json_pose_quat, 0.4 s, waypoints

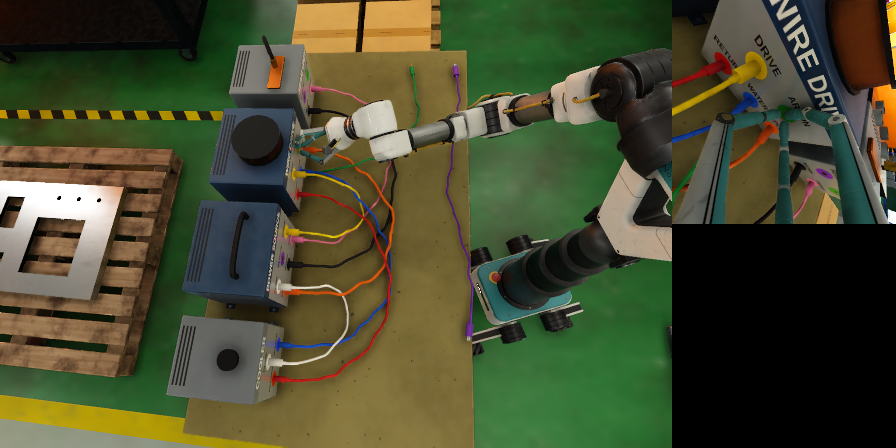R 634 -509 123, 69 -35 -63, -6 -90 43, 9, tips 0 -12 199, 7 4 198, -10 6 199. Base. Camera 580 96 1089, 2 -34 -94, -96 27 -12
{"arm": {"position": [0.634, -0.509, 0.123], "rotation": [0.216, 0.902, 0.056, 0.370], "gripper": 0.009, "thumb": [0.000, -0.012, 0.199], "index": [0.007, 0.004, 0.198], "middle": [-0.010, 0.006, 0.199]}, "base": [0.000, 0.000, 0.000]}

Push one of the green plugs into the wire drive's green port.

{"arm": {"position": [0.595, -0.490, 0.114], "rotation": [0.208, 0.902, 0.069, 0.372], "gripper": 0.037, "thumb": [0.000, -0.022, 0.199], "index": [0.027, 0.015, 0.200], "middle": [-0.020, 0.011, 0.199]}}
